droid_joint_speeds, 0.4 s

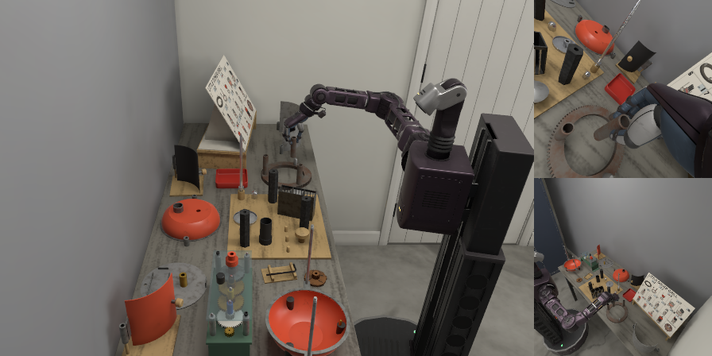R joints 102 78 -94 92 97 -63 -7, 501 -378 179, -3 0 -100, 94 35 -3, 14, tips 12 24 105, 20 50 106, 5 50 105, -8 36 47, -18 35 43. Torso joints 575. Base. Camera 310 1197 983, 15 -84 -52, -98 -20 3

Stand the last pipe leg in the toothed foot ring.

[-0.27, 0.07, 0.05, -0.61, 0.30, 0.17, -0.59, 1.00, 0.000, 0.000, 0.000, 0.000, 0.000, 0.000, 0.000, 0.000, 0.000, 0.000, 0.000, 0.000, 0.000, 0.000, 0.000, 0.000, 0.000, 0.000, 0.000]
